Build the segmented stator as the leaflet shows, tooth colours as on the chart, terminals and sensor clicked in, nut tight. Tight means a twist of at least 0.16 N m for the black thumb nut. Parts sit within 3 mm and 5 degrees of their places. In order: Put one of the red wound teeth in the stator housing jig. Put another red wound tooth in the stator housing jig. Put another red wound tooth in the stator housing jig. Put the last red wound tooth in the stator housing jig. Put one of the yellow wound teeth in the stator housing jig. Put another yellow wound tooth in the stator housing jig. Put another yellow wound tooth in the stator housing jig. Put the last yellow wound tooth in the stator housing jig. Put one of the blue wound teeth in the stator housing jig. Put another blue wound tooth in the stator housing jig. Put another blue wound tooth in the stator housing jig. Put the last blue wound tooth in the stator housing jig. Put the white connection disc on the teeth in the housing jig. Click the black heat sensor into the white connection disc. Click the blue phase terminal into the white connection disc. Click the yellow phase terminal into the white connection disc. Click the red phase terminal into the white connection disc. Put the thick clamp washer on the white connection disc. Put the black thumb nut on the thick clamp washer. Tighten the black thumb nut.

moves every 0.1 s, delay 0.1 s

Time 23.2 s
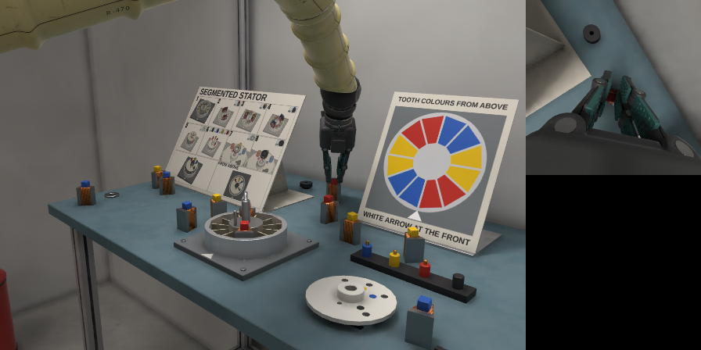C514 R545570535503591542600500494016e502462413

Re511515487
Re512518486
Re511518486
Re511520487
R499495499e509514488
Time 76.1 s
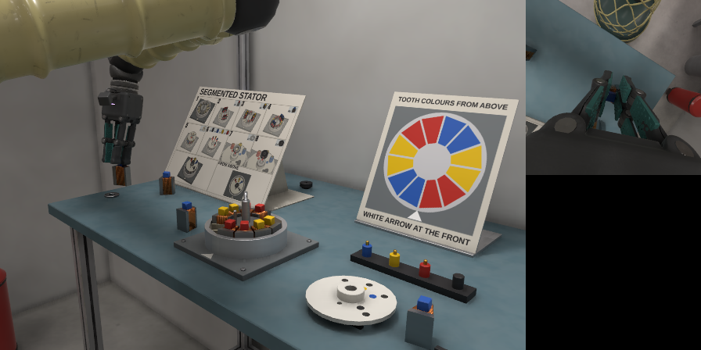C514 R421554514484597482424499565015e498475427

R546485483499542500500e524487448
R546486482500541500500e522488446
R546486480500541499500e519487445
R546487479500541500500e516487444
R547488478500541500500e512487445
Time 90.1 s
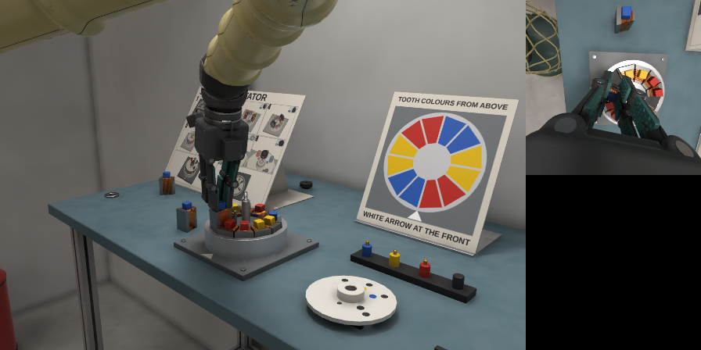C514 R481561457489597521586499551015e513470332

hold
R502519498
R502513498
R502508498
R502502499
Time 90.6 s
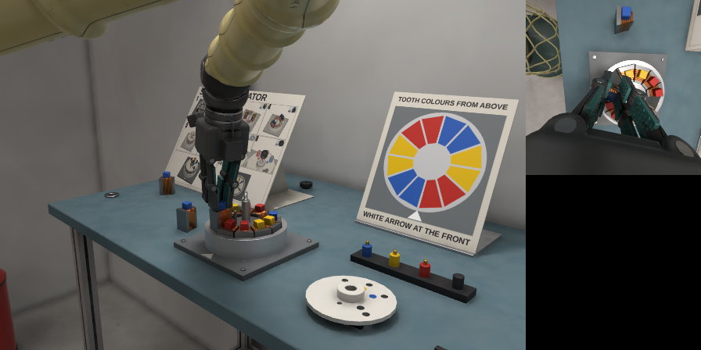C514 R481561457487597522586500551015e513471331

R501496499
R501491499
R500486500
R499484500e499498496
R499485500e499499496
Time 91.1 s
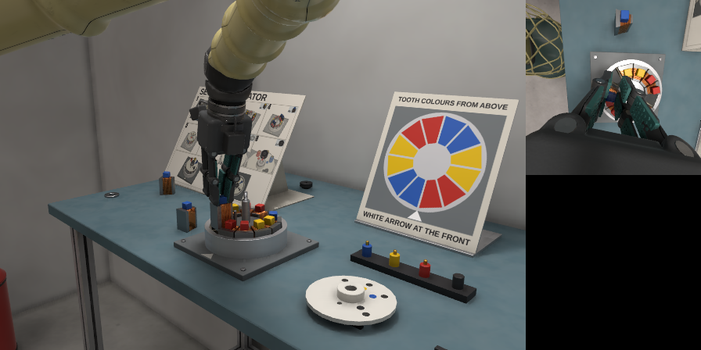C514 R481556456487597522586500550015e512470330

R500487500e498496497
R500491500
hold
hold
hold
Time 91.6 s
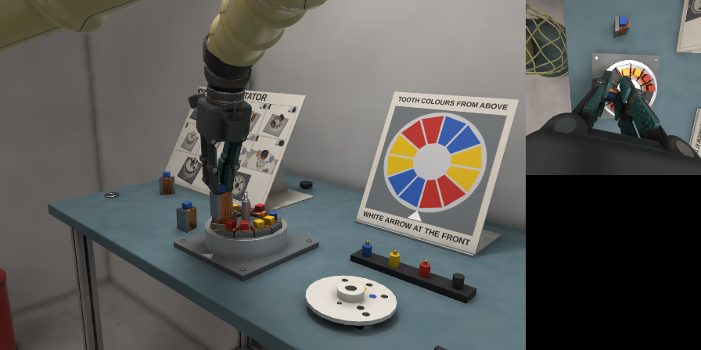C514 R482553456487597521586500551015e511469329

hold
hold
R499501501
R499503501501500500500
R499504501
R499504501501500501500
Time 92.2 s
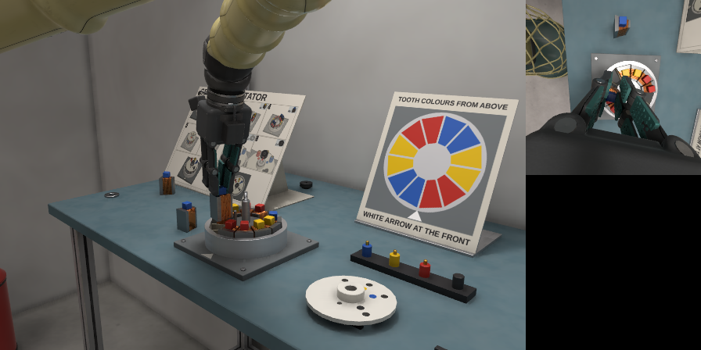C514 R481554456487597522586500550015e512469329

R498504501501500501500
R499505501
R499505500501500501500
R499505500
R500505500
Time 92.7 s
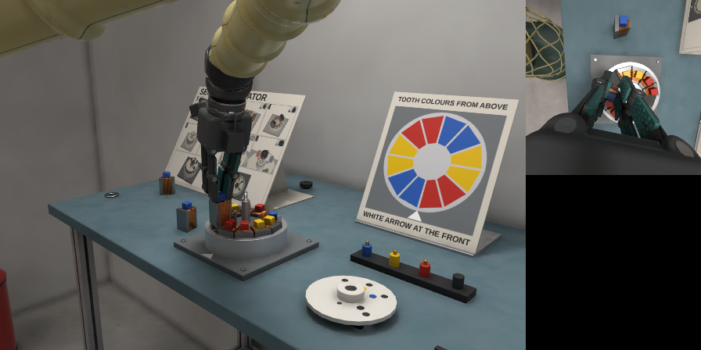C514 R481558457485596524586501551015e512471329

R500505500
R499505500
R499504500
R499504500
R500505500
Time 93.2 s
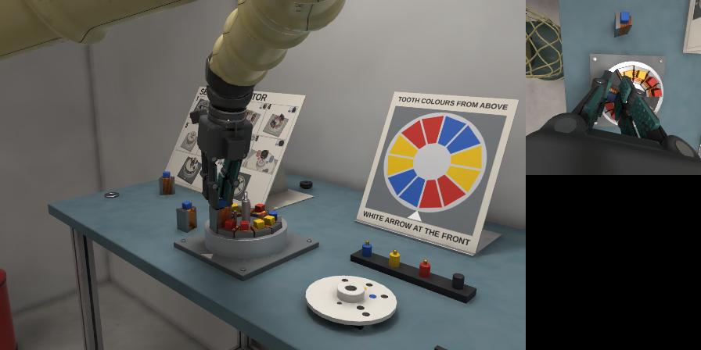C514 R481561457485596524586501551015e512472329

R500505500
R500504500
R499504500
R499505500
R499505500
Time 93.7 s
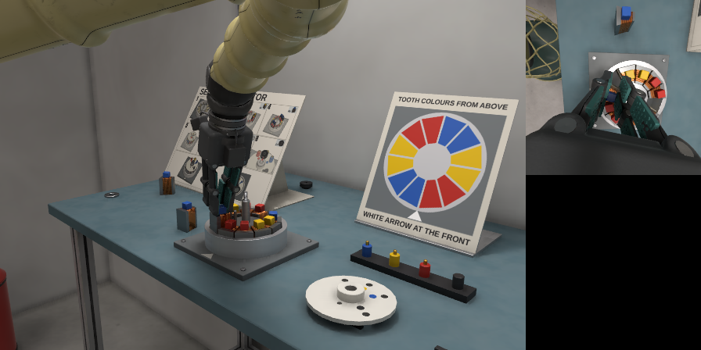C514 R481564457485596524586501551015e513473330

R500504500
R500504500
R499505500e502507499
R499505500e502507499
R500505500e501502501
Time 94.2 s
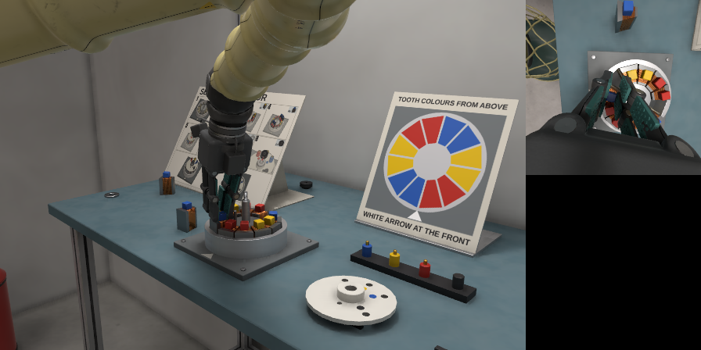C514 R481567457485596524586501550015e514475330

R499505500
R499504501
hold
hold
hold
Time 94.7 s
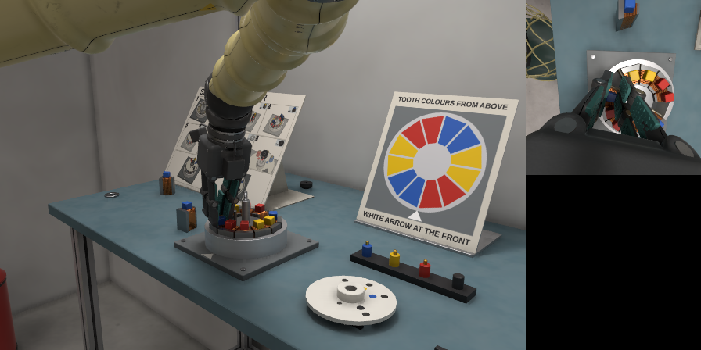C514 R481568457485596524586500550015e514475331

R500499500500500500500
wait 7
R499500500500500500515
R499500500500500500504
R501500501
hold
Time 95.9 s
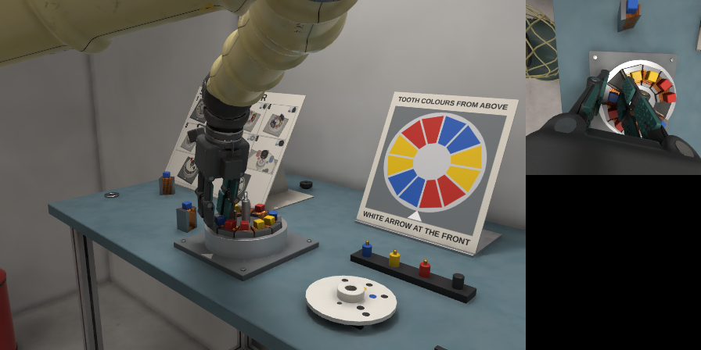C514 R480568456486596524586500550023e514475331

hold
hold
hold
hold
R501492501
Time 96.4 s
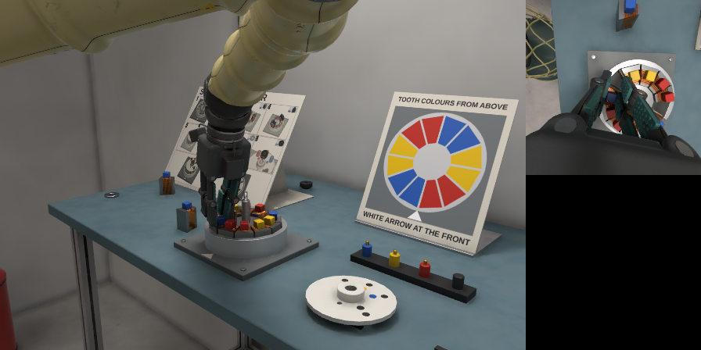C514 R481568456485596524586500550019e514475331

R501483502500500501500
R497479508
R492480517501501500500
R485483533501503500500e503486533
R479486546501506501500e504483549
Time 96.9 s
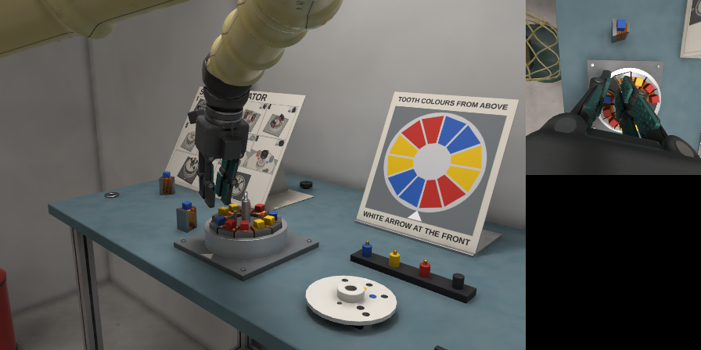C514 R478559464485596525587501548020e514469338

R476489554501509501500e502480559
R475491555502511501500e499482559
R474492557503513501500e497484559
R475494557504514501500e493485561
R475496557503514501500e490485561
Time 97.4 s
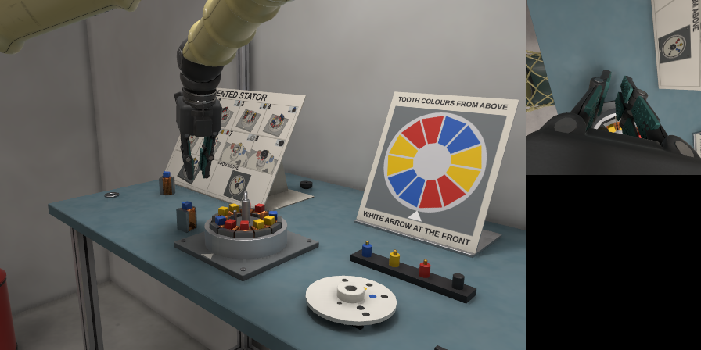C514 R464554494489595531596501529020e512459370

R474498557503513501500e487487561
R474499557503513500500e483489563
R475500557503513500500e480490562
R475501556503514500500e477492561
R475503556503514499500e474493559
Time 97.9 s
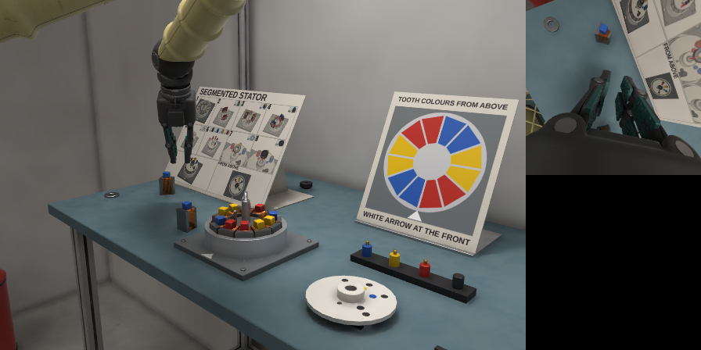C514 R450554524497593536600502505020e502453404

R476505553503511499500e473498556
R477507549503509499500e475502550
R482509540502506499500e479506541
R486511531502503499500e484508531
R492511520
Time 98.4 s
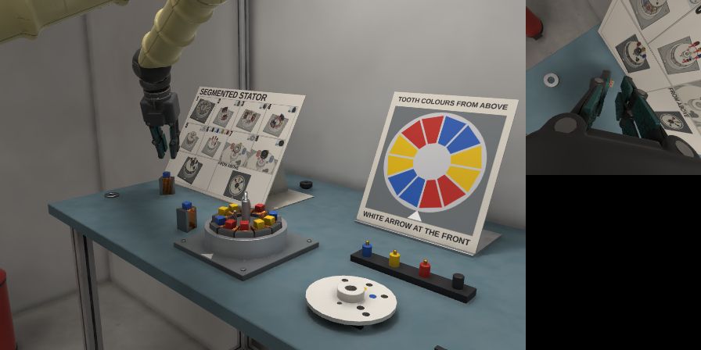C514 R439559548504592539600500490020e489455429

R496511510503501499500
R499508502
R500504499503500500500
R500500499502500500500
hold
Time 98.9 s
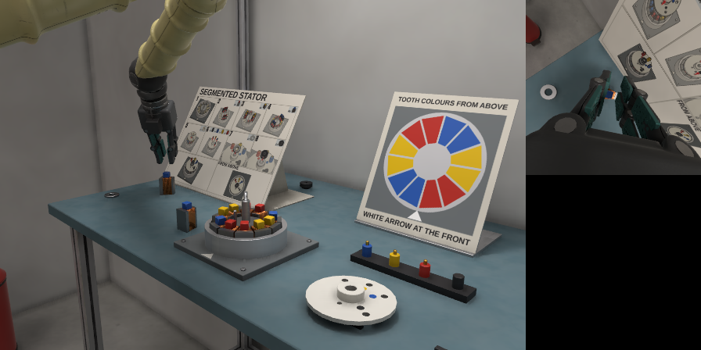C514 R437562550504591542599500490020e488456432

hold
hold
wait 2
R501501500
hold
hold
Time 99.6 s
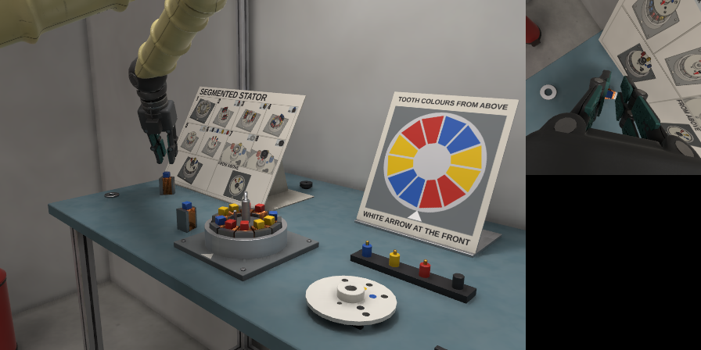C514 R438562550505591542599500490020e488456432

hold
R499506500500499500510
R499513501
R499517501500499500500e502512505
R499516501
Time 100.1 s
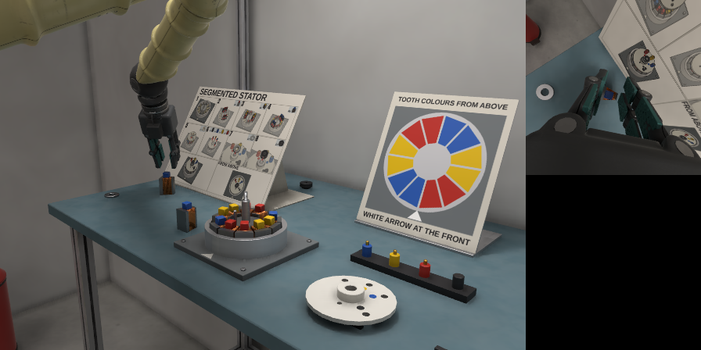C514 R438567551504591542600500491030e488459433

R499513500
R499509500
hold
hold
hold
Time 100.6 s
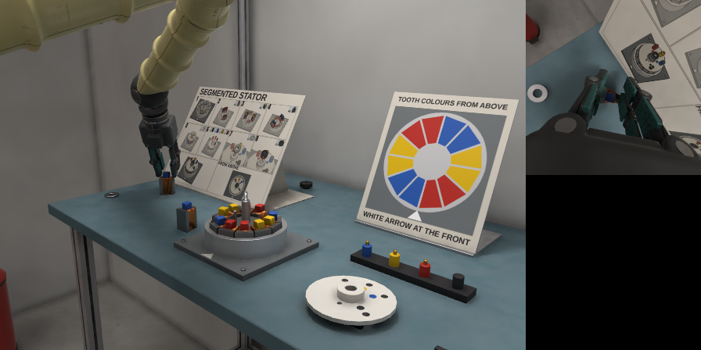C514 R437571551504590542600500491030e488461434

R500500499
hold
R500500500500500500470
hold
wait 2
R500495499
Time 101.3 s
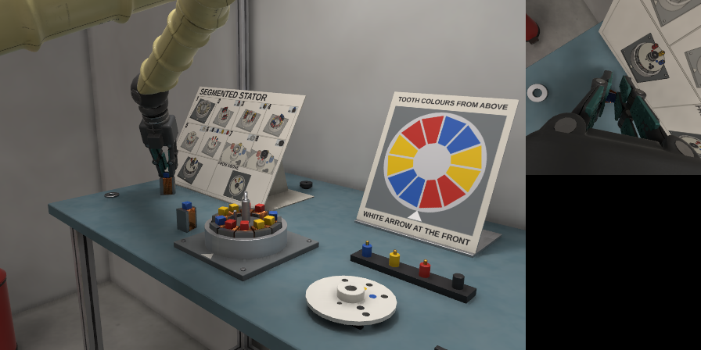C514 R437571551504591542600500491016e488461434

R502487497
R509480490499503500500
R519476478497508501500e509485477
R529477469495517501500e509481473
R535481464494528501500e503475476
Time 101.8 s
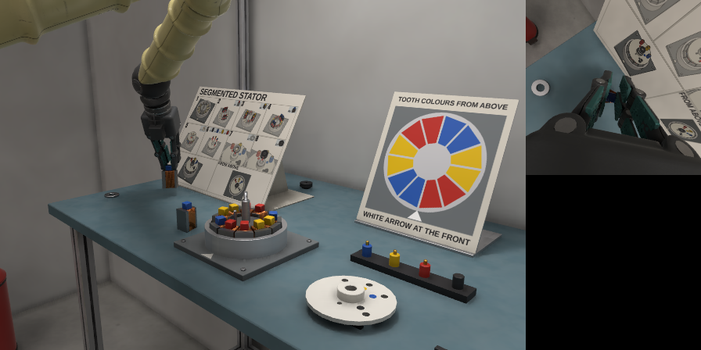C514 R443563544507592539598500482015e491454425

R536483462495537500500e496471481
R534485460497542498500e493470484
R534486458499544497500e492472485
R533488456500544497500e493475486
R533489456501544497500e494479485
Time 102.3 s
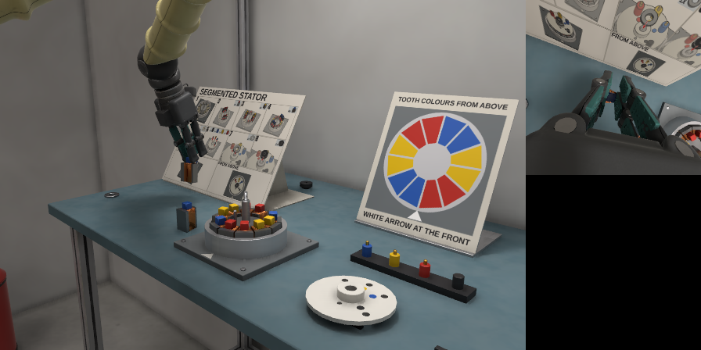C514 R463555523530593521563497422015e489439415

R533489456501544497500e496482485
R532490455501544497500e498486484
R532490455501544498500e500488483
R532492455501544498500e502491482
R531493456501544499500e504493480
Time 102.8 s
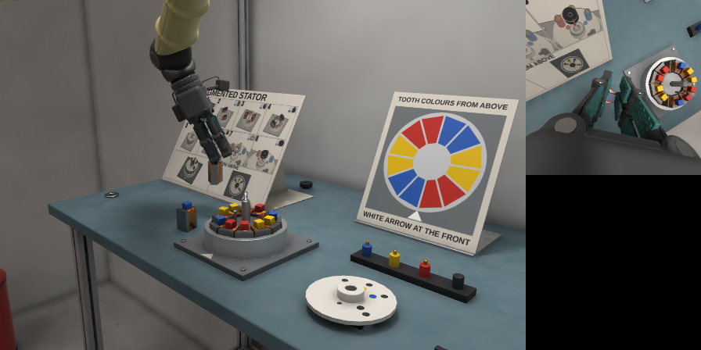C514 R481550499541591494487499401015e489432405

R530494456501544499500e506496478
R531495455500544499500e508499476
R531496456499539500500e510501473
R530499458500530500500e511502470
R527502464500520500500e510503472
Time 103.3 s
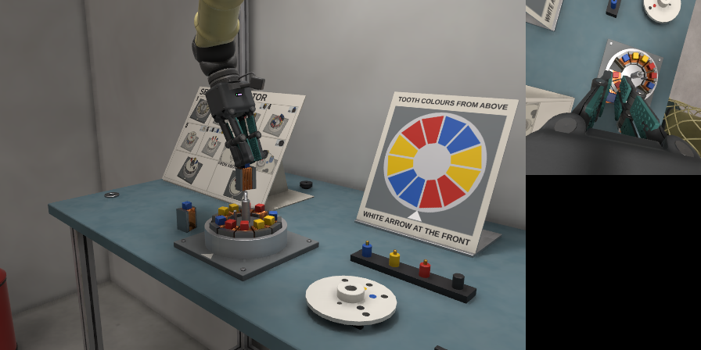C514 R497547476526591468422500437015e494432391

R521506471499512500500e509505478
R514509482
R506512492
R501511498500500499500
hold
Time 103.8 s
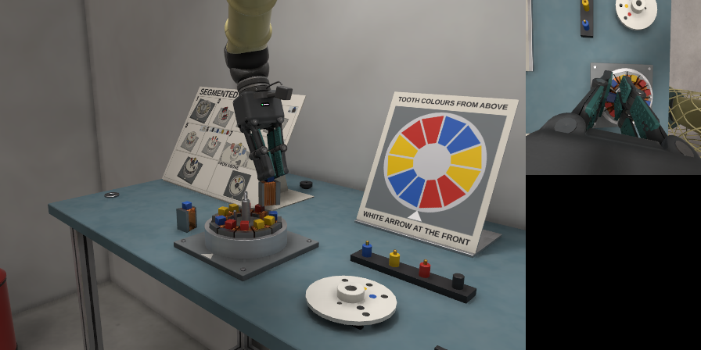C514 R506552465521591463414500449015e497434385

R499500501
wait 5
R499499500
hold
hold
R499504501500500501500
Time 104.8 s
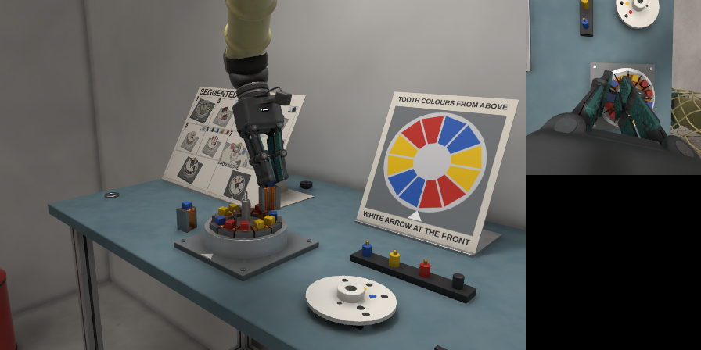C514 R506553465522591464414500449015e497434386

R499510501
R500514500e504509504
R500513500e504509505
R499513500e504508504
R499513500
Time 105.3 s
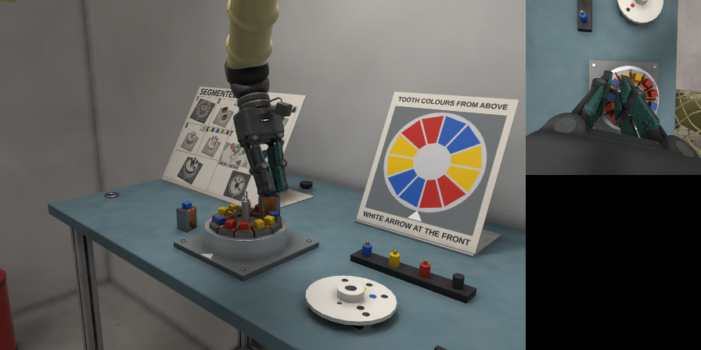C514 R506559465521591463414500450015e499438388

R499514500
R499513500
R499511500
R499508500
hold
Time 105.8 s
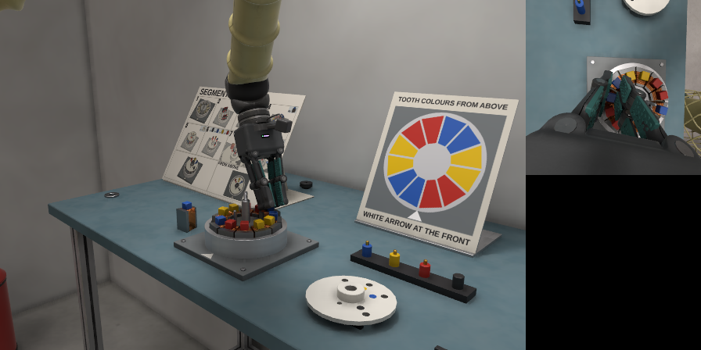C514 R506567465521591463414500450015e500441391

hold
hold
R499499500500500500515
R499499500500500500514
hold
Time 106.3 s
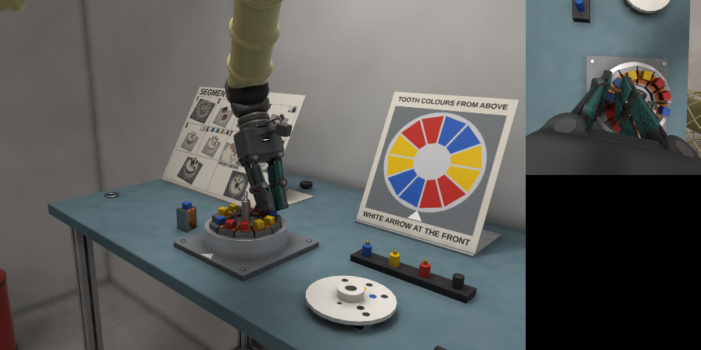C514 R506567465521591464414500450030e500441391

hold
hold
hold
R499490500e500498495
R498479501e498493492
R492473503500499500500e494487493
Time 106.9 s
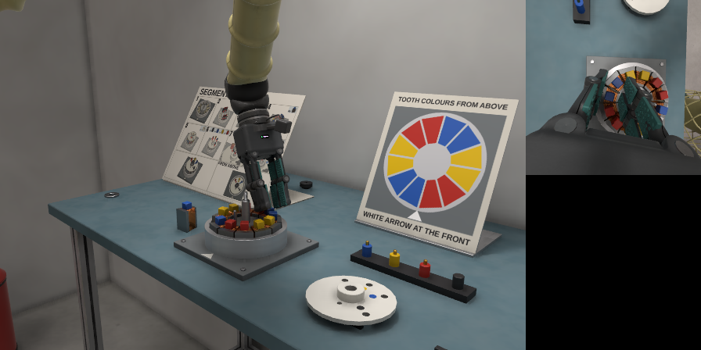C514 R506563465521591464414500449030e500439389

R484472506500498500500e491484498
R470476514500494500500e488484508
R457484519500491500500e486486518
R449494522499489500500e484489527
R447500523499488500500e484493532
